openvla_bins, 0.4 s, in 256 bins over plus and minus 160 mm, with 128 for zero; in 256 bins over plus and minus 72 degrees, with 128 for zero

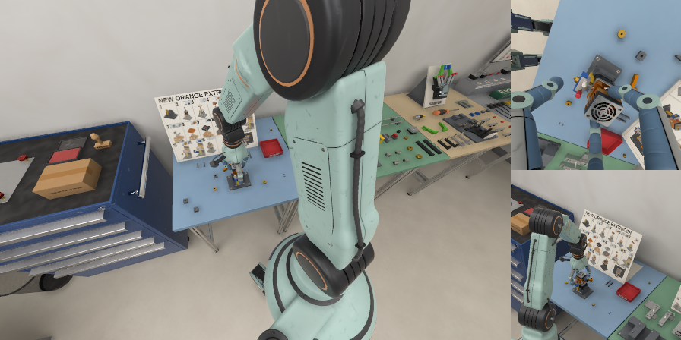R -74 -6 686, 0 57 82, -28 -79 55, 63, tips 0 -60 146, 26 14 147, -26 14 147. Base. Camera 678, 0 -58 -82

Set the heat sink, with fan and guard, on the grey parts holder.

128 124 122 128 128 128 86 128 128 128 128 128 128 128 128 128 128 128 128
